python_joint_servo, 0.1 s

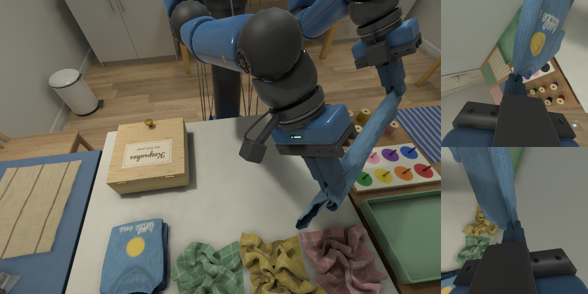R joints -18 38 76 15 -74 -111, 724 52 314, 51 43 -74, 57 48 67, 4. L joints -6 7 125 -29 -99 -57, 534 277 314, 51 43 -75, -57 -48 -67, 4. Torso joints 769. Base. Camera 840 -125 609, -58 4 -81, 12 99 -4
right.servo_j([-0.313, 0.658, 1.322, 0.267, -1.297, -1.942])
right.gripper.move(0.004)
left.servo_j([-0.099, 0.121, 2.178, -0.503, -1.720, -0.994])
left.gripper.move(0.004)
torso.move(0.769)
base.move(0.000, 0.000, 0.000)

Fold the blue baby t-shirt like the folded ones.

right.servo_j([-0.312, 0.657, 1.323, 0.267, -1.296, -1.944])
right.gripper.move(0.002)
left.servo_j([-0.099, 0.120, 2.178, -0.504, -1.720, -0.992])
left.gripper.move(0.002)
